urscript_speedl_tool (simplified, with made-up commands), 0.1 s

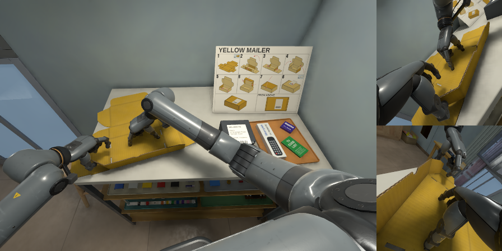R -193 578 411, -2 100 0, -97 -2 -24, 72, tips 17 -15 121, 29 103 124, 6 44 75, -13 40 67. L -328 540 313, 7 98 20, -29 21 -93, 39, tips 17 -8 115, 27 -84 118, 6 -44 75, -13 -40 67. Base. Head -17 50. Camera 592, 0 76 64, 100 0 0

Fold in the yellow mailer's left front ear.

right: speedl(in_tool([0.000, 0.000, 0.000, 0.00, 0.00, 0.00]), a=5)
right: rq_move(105)
right: set_thumb([0.000, 0.000, 0.000])
right: set_index([0.000, 0.000, 0.000])
right: set_middle([0.000, 0.000, 0.000])
right: set_ring([0.000, 0.000, 0.000])
left: speedl(in_tool([0.041, -0.068, 0.009, 0.00, 0.12, 0.65]), a=5)
left: rq_move(152)
left: set_thumb([0.000, 0.000, 0.000])
left: set_index([0.000, 0.000, 0.000])
left: set_middle([0.000, 0.000, 0.000])
left: set_ring([0.000, 0.000, 0.000])
set_base([0.000, 0.000, 0.00])
set_head([0.00, 0.00])
